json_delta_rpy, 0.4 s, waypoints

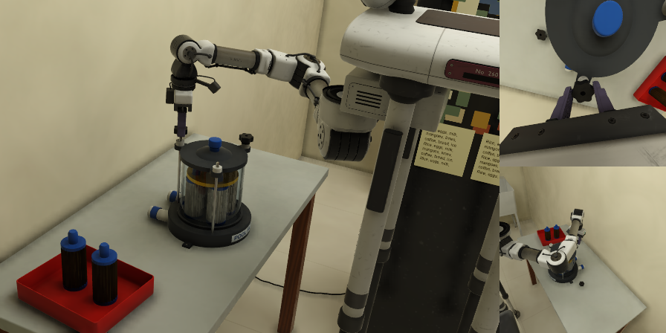R 701 -59 274, 1 -1 -100, -51 86 -1, 38. Base. Camera -6 1224 880, 32 -84 -43, -91 -40 9

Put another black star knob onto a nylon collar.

{"arm": {"position": {"x": -1.4, "y": 0.3, "z": -1.1}, "rotation": {"roll": 0.0, "pitch": 0.0, "yaw": -0.1}, "grip": 0.01}}
